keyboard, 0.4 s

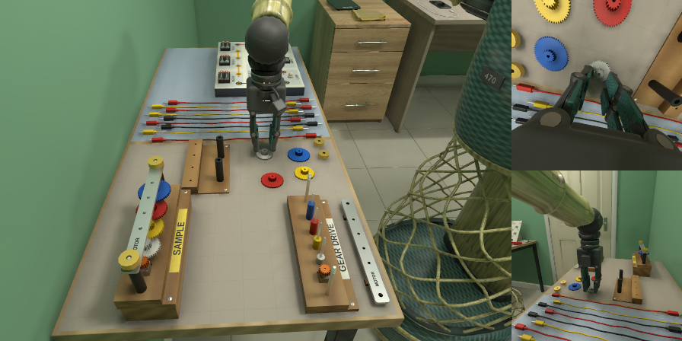R 23 465 656, 0 100 0, -100 0 -5, 26. Camera 499, 0 65 76, 100 -1 0

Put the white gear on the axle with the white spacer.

> f9 w1
